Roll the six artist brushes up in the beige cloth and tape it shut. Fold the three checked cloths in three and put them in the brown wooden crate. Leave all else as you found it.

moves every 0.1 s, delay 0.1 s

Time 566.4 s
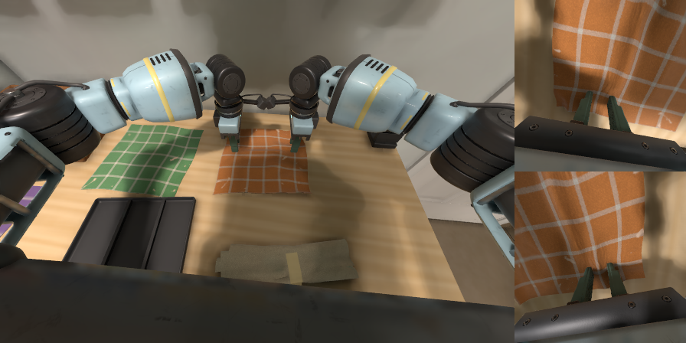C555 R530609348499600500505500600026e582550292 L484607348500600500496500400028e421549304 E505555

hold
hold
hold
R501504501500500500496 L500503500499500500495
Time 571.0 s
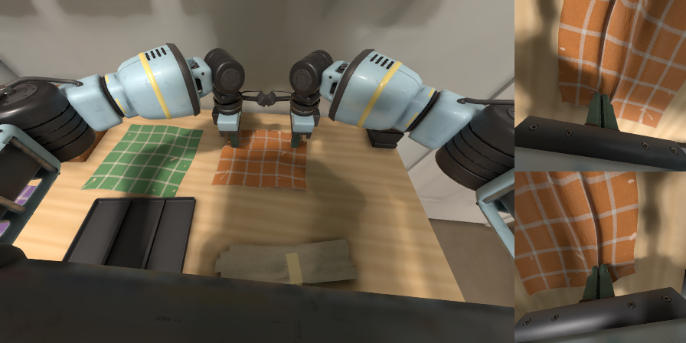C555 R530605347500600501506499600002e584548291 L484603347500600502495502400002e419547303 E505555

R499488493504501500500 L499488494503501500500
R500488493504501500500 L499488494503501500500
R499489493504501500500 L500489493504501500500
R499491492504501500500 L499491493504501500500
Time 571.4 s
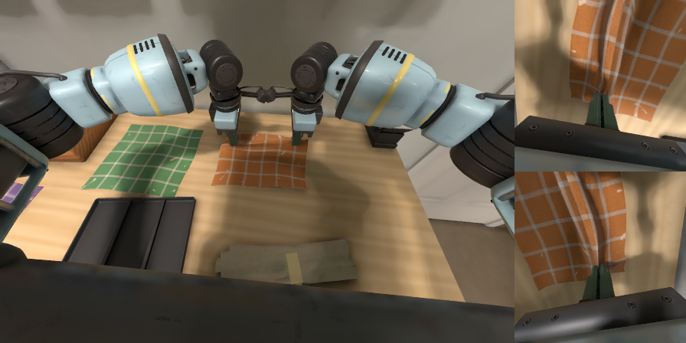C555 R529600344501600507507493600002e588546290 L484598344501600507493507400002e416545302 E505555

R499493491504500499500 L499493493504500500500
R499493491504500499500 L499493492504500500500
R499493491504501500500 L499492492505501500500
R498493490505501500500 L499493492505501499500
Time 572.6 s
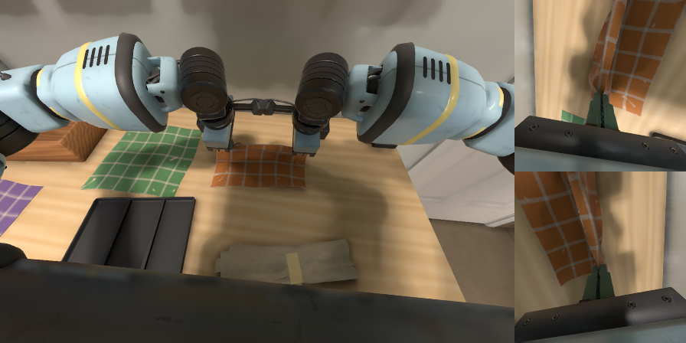C555 R527593330504595532510467594002e598542286 L482591332504594533490533406002e404541299 E505555

R498504488507500499500 L498504490507500500500
R498504488508500499500 L498504489508500499500
R498504488508500499500 L498504489508500499500
R499504488507500499500 L499504490507500499500
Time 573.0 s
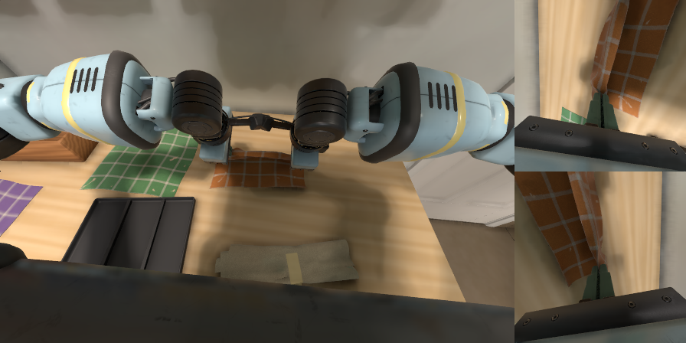C555 R526595325505590543509457590002e599543286 L482593328505590543490544411002e402543298 E505555

R499505490506500500500 L499505491506500500500e498501499
R499506492505500500500 L499506492505500500500e498502499
R499506492505500499500 L499506493505500499500e499503499
R499507492505500499500 L499507494505500499500
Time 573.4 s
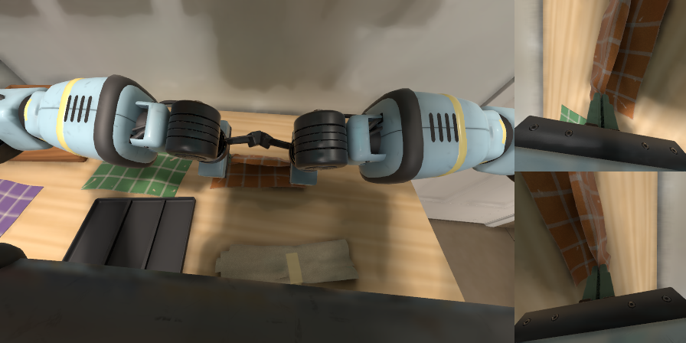C555 R526597321506586551509449585002e599545286 L481596324505586551491551415002e401544297 E505555

R499507493505500499500 L499506494505500500500
R499506493505500500500 L499506493504500500500
R499507493504500500500 L499507493504500500500
R499507494503500500500 L499507495504500500500
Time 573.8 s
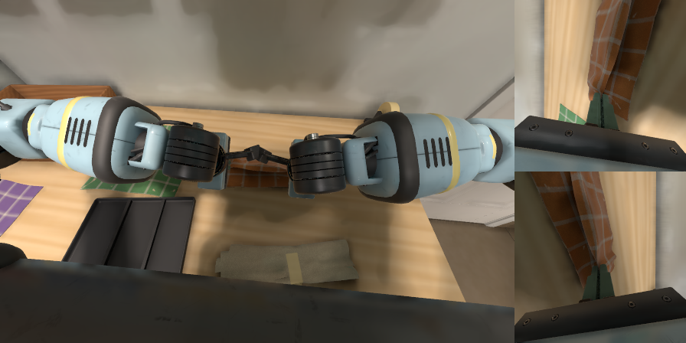C555 R525600317506582557509443581002e598547286 L481598321506582557491557418002e401546297 E505555

R499507495503500499500 L500507495503500499500
R499507495503500499500 L500507495503500499500
R499507495503500500500 L499507496503500500500
R499506495503500500500e498502501 L499507496503500500500
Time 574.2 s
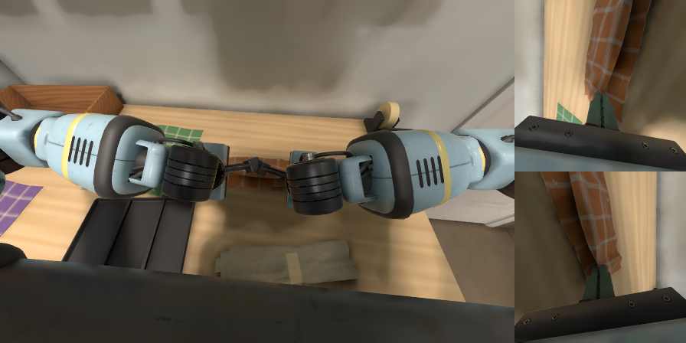C555 R525603315507579561508439579002e597550286 L481601319507579561492561421002e401549297 E505555

R500504496 L500504497
R500501499
hold
hold
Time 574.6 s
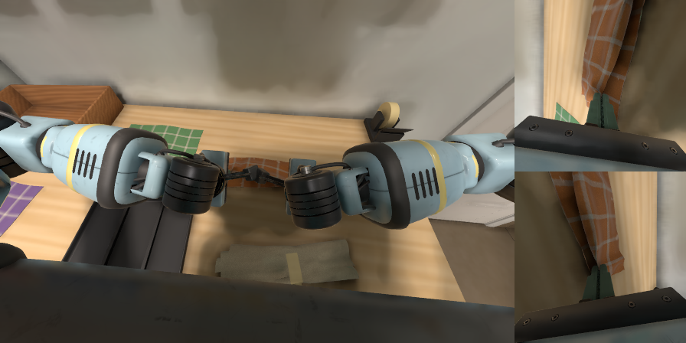C555 R525604314507578562508438578002e597550286 L480603318507578562492563423002e401550297 E505555

R500500499502499500500 L500501498502499500500
R500501498503499500500 L499501496503499500500
R500502497504499500500 L499502495504499500500
R499501497504499500500 L499502495504499500500
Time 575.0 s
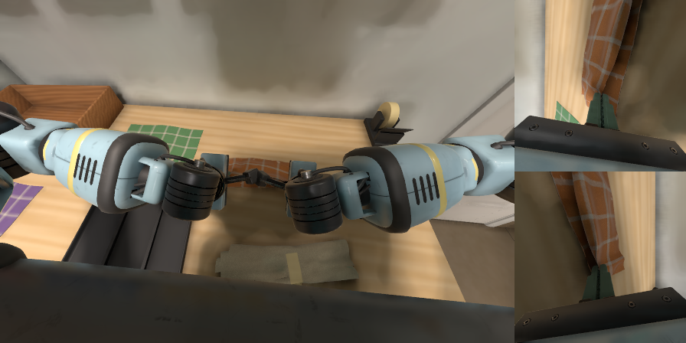C555 R525605313506576565507435575002e597551286 L480603317506575565493566425002e402551297 E505555

R499501498504498500500 L500502494503499500500
R499502498504498500500 L500501495503499500500
R500502497503499500500 L500501495504498500500
R500501497503499499500 L499502495504498500500
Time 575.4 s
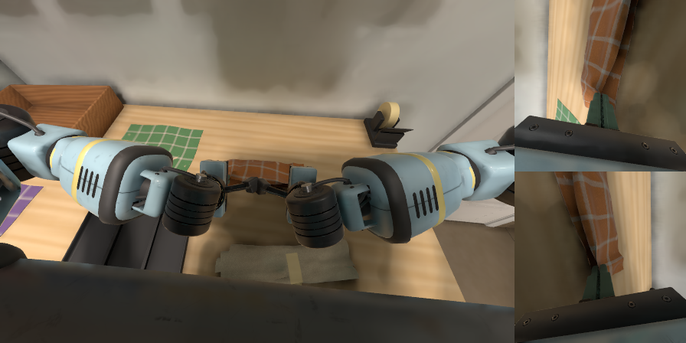C555 R524605312505572569506431572002e596552286 L480604315505572569494569428002e404553298 E505555

hold
R500500500501500500500 L500500499
hold
hold
R500499501500500500510 L500499501500500500510
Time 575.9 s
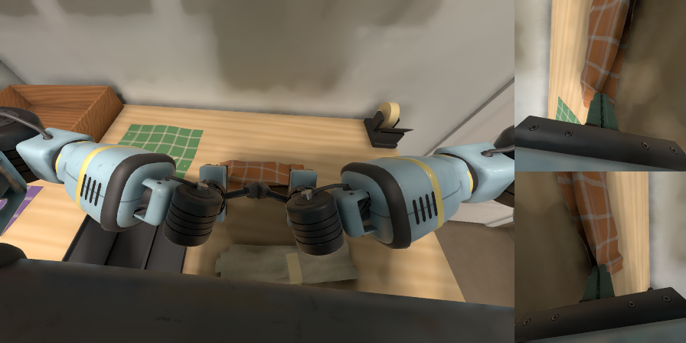C555 R524605312505571571505429570002e596552286 L480604314504571571495571430002e405554298 E505555

R500497502500500500512 L500497503500500500513
R500496503 L500496504
R500496503500500500508 L500496503500500500507
R500497503 L500497503
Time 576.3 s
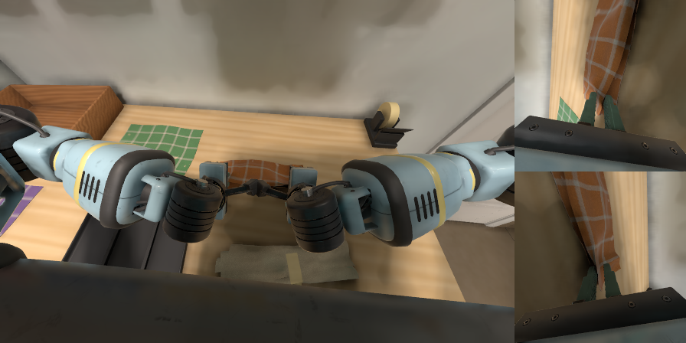C555 R524604313505571571505429571022e596551286 L480603315504571571495571430022e404553298 E505555

R500496503 L500496502
R500494499 L500494498
R500491494 L500491494500500500503e501492502
R500489492 L500489492
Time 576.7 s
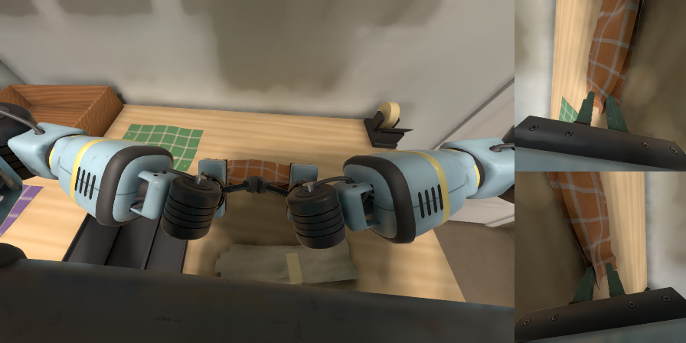C555 R524602312505571571505429571022e597550286 L480600314505571571495571430025e404551298 E505555

R500489491500500500504 L499489492
R500490491 L500490492
R499491493499500500500 L500490493499500500503
R499494499495500500500 L500494498494500500500
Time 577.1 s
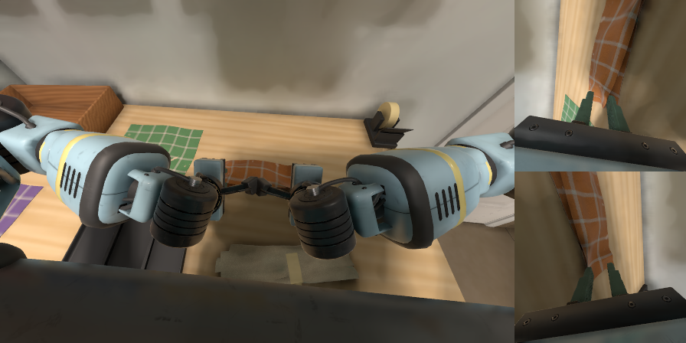C555 R524597309505571570505430571026e596548287 L480595311505571570495570429028e405549299 E505555

R499497505490499500504e505491498 L501497505489500500500
R499498508487499500500e507490498 L501498508487500501500
R500498508486500501500e506491498 L501498508487499501505
R500499507486500501500 L501498507487499500500
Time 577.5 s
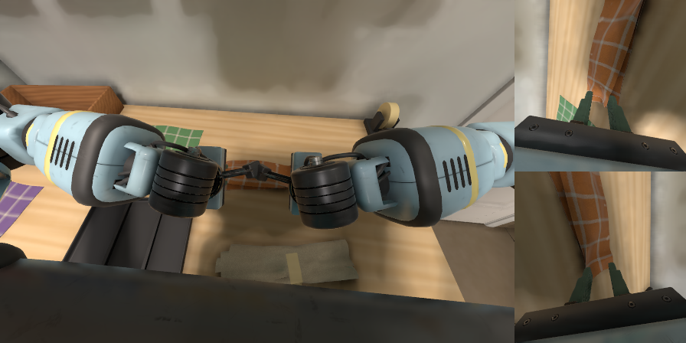C555 R524596311504582557505443582030e598544286 L480594313503582557495557418033e403546298 E505555

R499497508487499501505 L502497508487500500500
R498498507487499501500 L501498508486500501500
R499498507487500501500 L501498507486500501503
R499499509487500501500 L502499508488500500500
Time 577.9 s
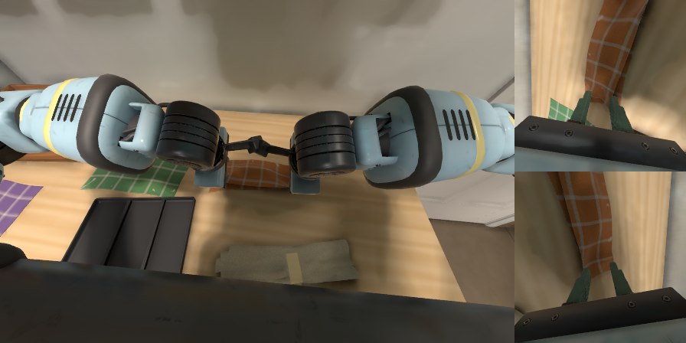C555 R524595314502592540505460592035e599543286 L481593317502592539494539408036e402544298 E505555

R498501510489500501500 L503501510490500500500
R497502510490500500500 L503502511490500500500
R496502510490500500504 L502502511490500500503
R496501511490500501500 L502502510490500501500
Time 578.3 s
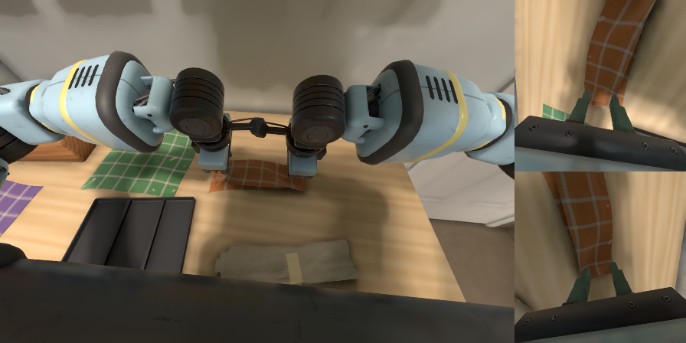C555 R522595319502597524505476597039e596543287 L482594321502597524495524403039e404545298 E505555

R497501511490500501500 L502502510490500501500e508497503
R497501511490500500500 L503501511490500501500
R497501511490500500503 L502501511490500500503
R497501510490500501500 L502502510490500500500
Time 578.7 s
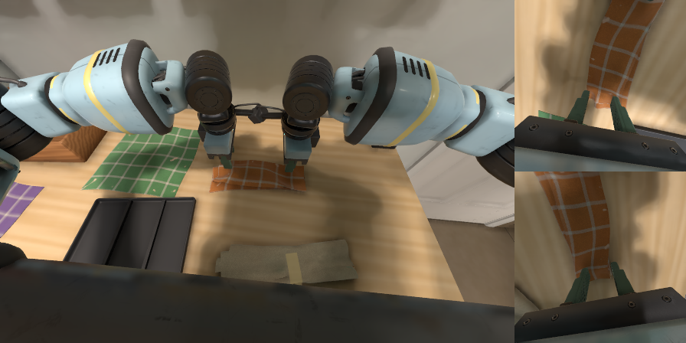C555 R521596324501600509505491599042e591544289 L483595326501600508494508401042e408545300 E505555

R497500510491500501500 L502500510491500500500
R498501506494500500500 L502500506
L501500502498500500500
hold
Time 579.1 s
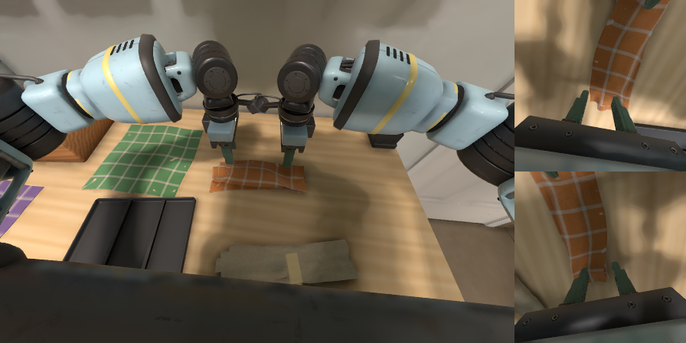C555 R520597326500600499505501600042e588545290 L484595328501600499494499400042e411545301 E505555

hold
R501503502498499500496 L499504503497499501496
R502507504495499501492 L498507506493498501492
R502509505494499501500 L499509507491498501500
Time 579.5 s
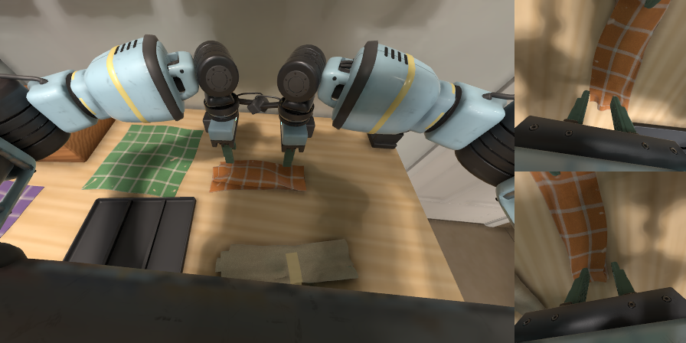C555 R521598327500600496504504600034e587546291 L483596330500600494496494400034e413546302 E505555

R502509505494498500496 L500509507491498501496
R502508505495498500500 L499509507491498501500
R502509504495499500500 L499508506492499500500
R501509502496499500500 L499508504495499500500
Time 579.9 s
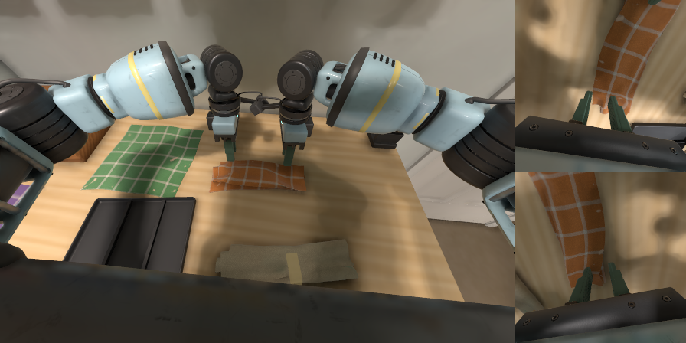C555 R522602329500599488502512599030e584548291 L483600333499598481498481402030e417549303 E505555

R500508500497500500500 L500509501497500500500
R500508500 L500509499
R501509500499500500500 L500508499499500500500
R501509499499500500500 L500508500499500500500
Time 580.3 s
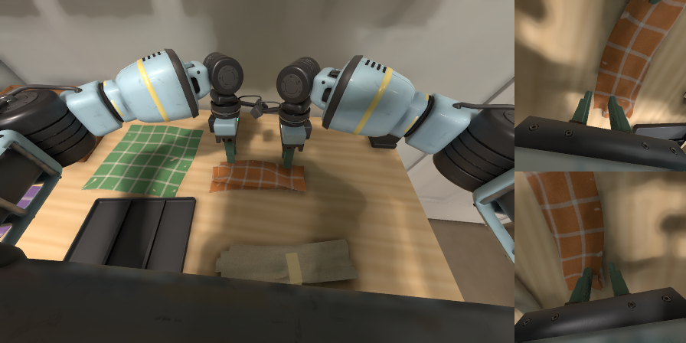C555 R522606329500599485502515599030e583551291 L483604333499597478498478403030e418551303 E505555

R500508499498500500500 L500508500499500500500
R500505500 L500505499499500500500
hold
L500500500
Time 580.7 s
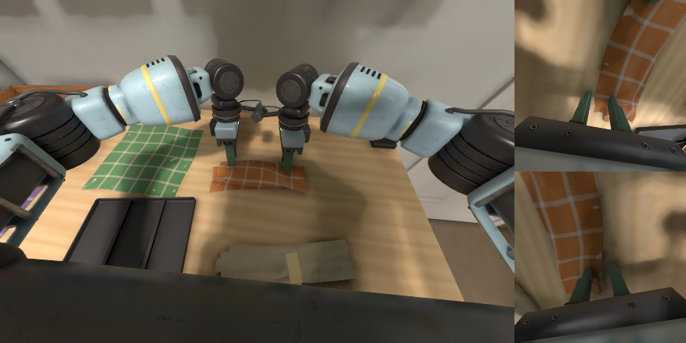C555 R522608329500599483502517598030e583552291 L483606332499597476498476403030e419552303 E505555

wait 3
R500501500 L499501500
hold
L500501500
R500501499 L500501500
L500502499
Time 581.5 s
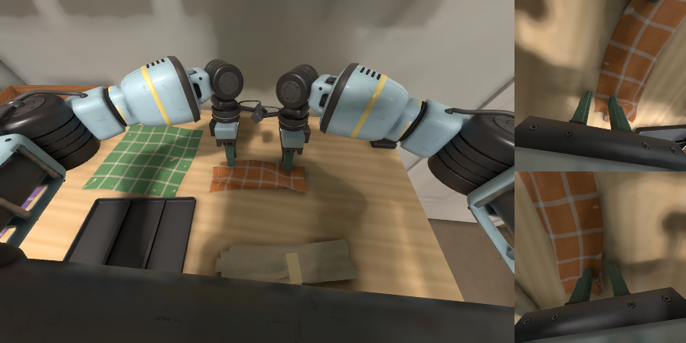C555 R522608329500599483502517599030e583552291 L483606332499597476498476403030e419553303 E505555

R500501499 L500501497
R500501499 L500501496
R500501498 L500501495
R500501498 L500501495
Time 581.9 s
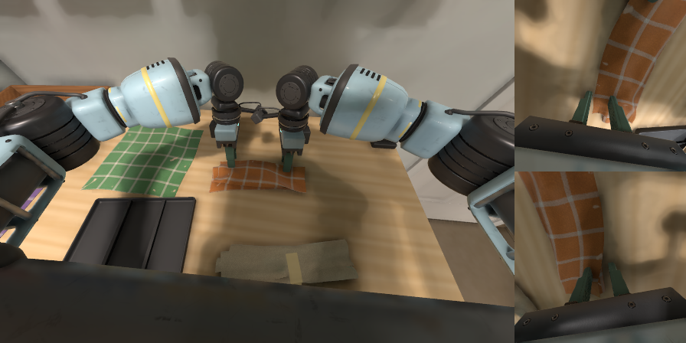C555 R522609329500599483502517599030e583552291 L483607331499597476498476403030e418553302 E505555

R500501498 L500501495
R500501498 L500501495
R500501498 L500501494
R500501497 L500500494
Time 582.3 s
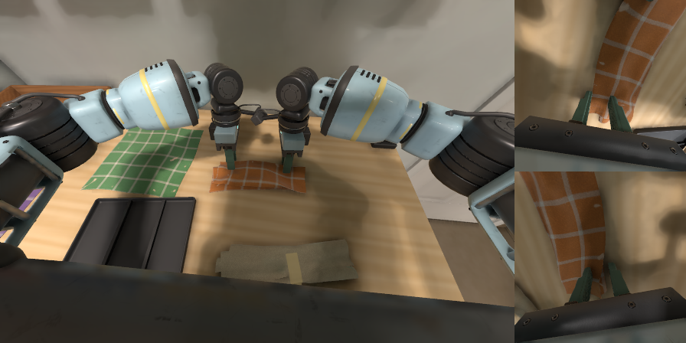C555 R522609328500599483502517599030e583553291 L483607329499597477498477403030e417553302 E505555

L500500495
R500501497 L500500495
R500501497 L500500495
L500500496
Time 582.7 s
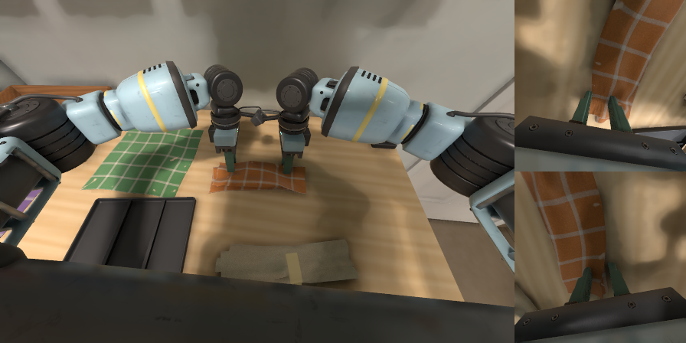C555 R522609327499599483502517599030e584553291 L483607327499597477498476403030e416554302 E505555

L500500497
hold
hold
hold
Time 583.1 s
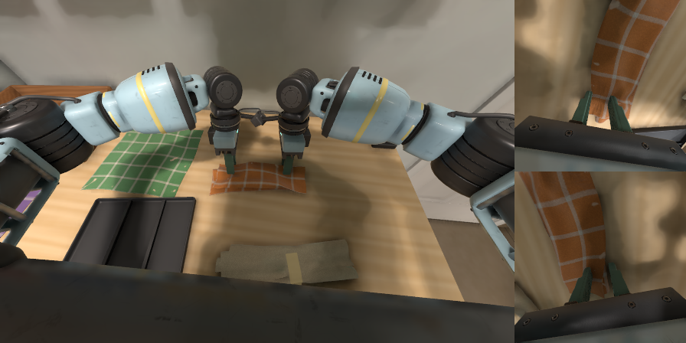C555 R522609327499599483502517599030e584553291 L483607326499597476498476403030e415554302 E505555

R500500498501500500500 L500500500501500500505
R500500498501499500503 L500499499503500500509
R500499498501499500500 L500499498503500500500
R500499499502500500500 L500500498503500500500
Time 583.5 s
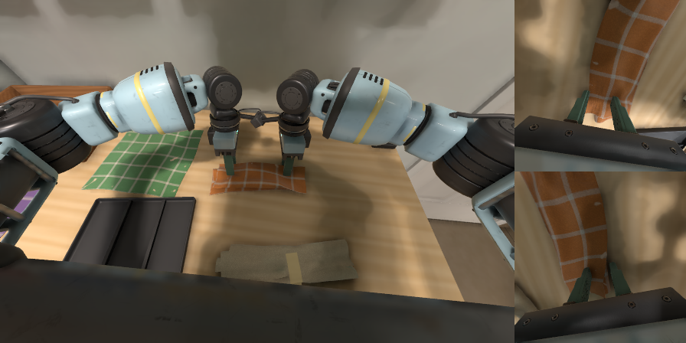C555 R522609326500599485501515599033e585553290 L483607326499598479498479402039e414554301 E505555

R500500500504500500500 L500501499506500500500
R500501500505500500500 L500501500508500500500
R500501500506500500500 L500501500509500500500
R500501500505500500500 L501501499509500499500
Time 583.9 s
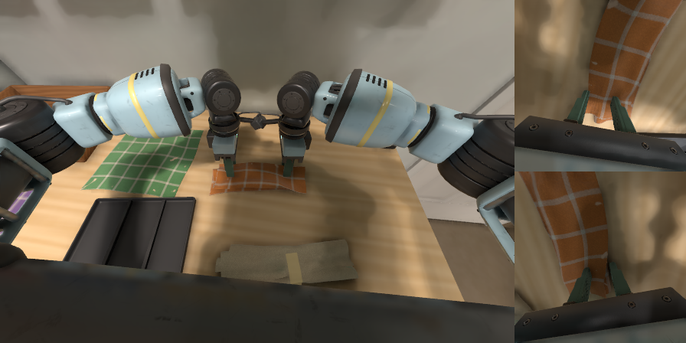C555 R522609326500600490501510600033e586553290 L483607325499599488498488401039e413553301 E505555

R500501500503500500500 L500501499
hold
R500500500
hold
hold
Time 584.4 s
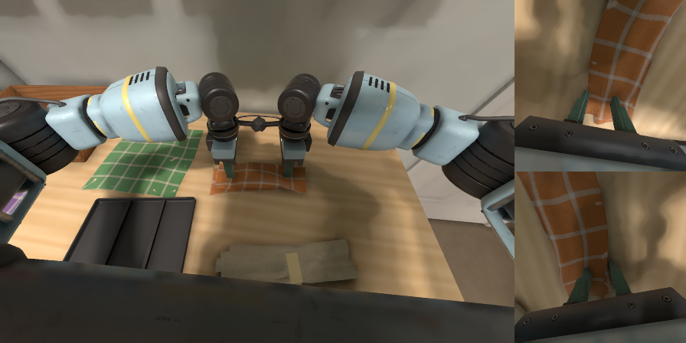C555 R522609326500600494501506600033e588553290 L483607325500600494498494400039e410553300 E505555

hold
L500501500
R500501500 L500502500
R500502500 L500502500
R500503500 L500503500
R500503500
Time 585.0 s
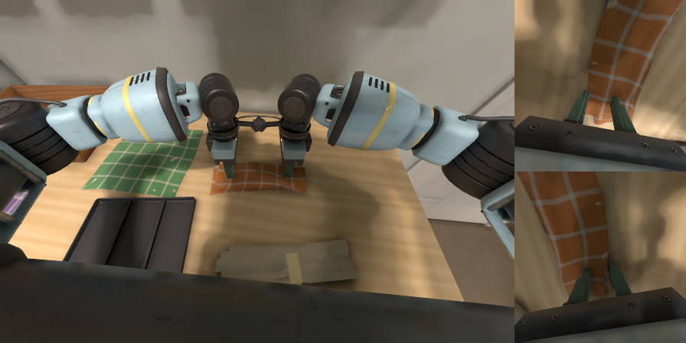C555 R522609326500600494501506600033e588553290 L483608325500600495498495400039e410554300 E505555

hold
R500503499500500500497 L500503499500500501494
hold
R500502498500500500495 L500502498500500500490
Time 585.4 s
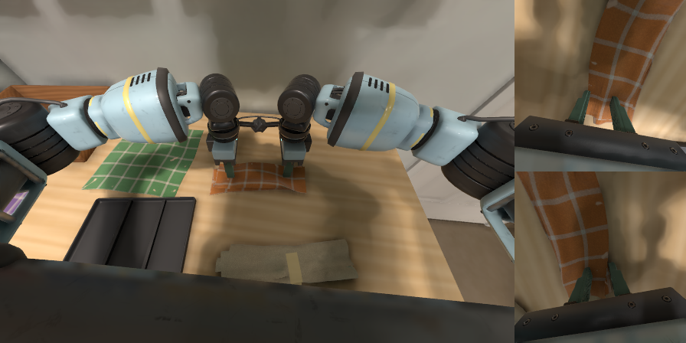C555 R522609326500600494501506600030e588553290 L483608325499600495498495400033e411553300 E505555

R500502498 L500502497499500500496
R500503498500500500493 L500502497499500500497
R500502498 L500503497
R501502498500500500496 L500503497500500500495
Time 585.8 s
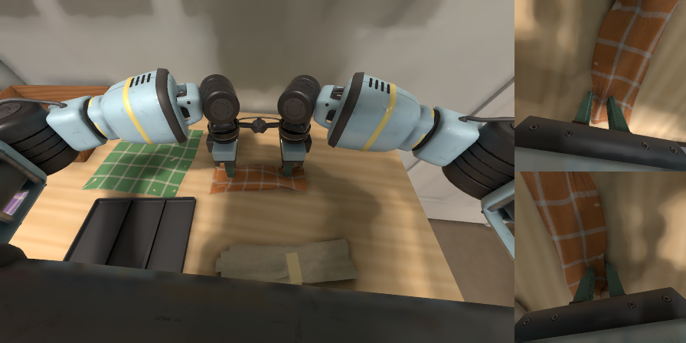C555 R522609325500600494501506600021e588553289 L483608324500600495498495400025e410554300 E505555

R501503498 L500502497
R500503498500500500495 L500502497499500500495
R500502497 L499503497
R501502497500500499495 L499503497499500500495
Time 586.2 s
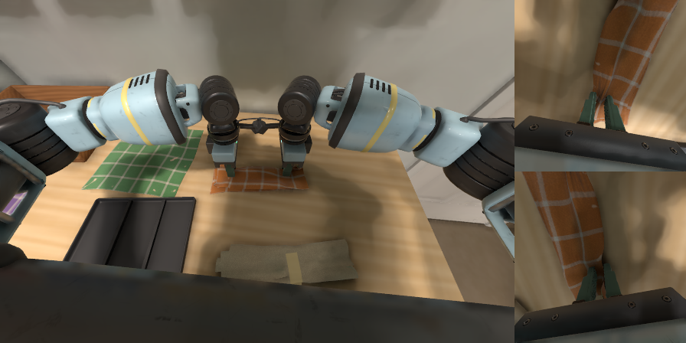C555 R521609324500600495501505600014e589553289 L483608324500600495499495400016e410554300 E505555

R501503497 L500502496
R500503498500500500496 L500503496500500500496
R500502498 L500503497
R501503497499500500497 L499502497499500500497
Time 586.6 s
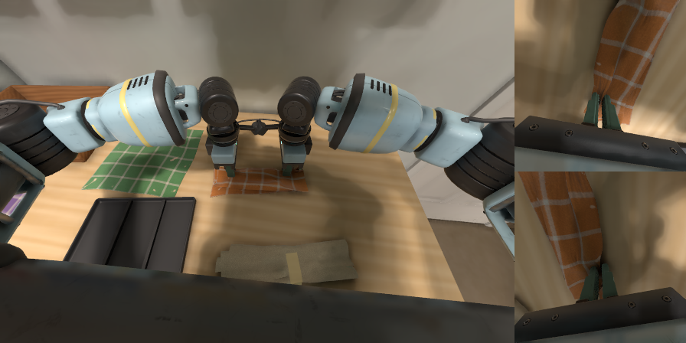C555 R521609323500600495501505600008e589553289 L483608323500600496499496400008e409554300 E505555

R501503497 L499502497
L500503497
R501502497 L500503497
L500503497
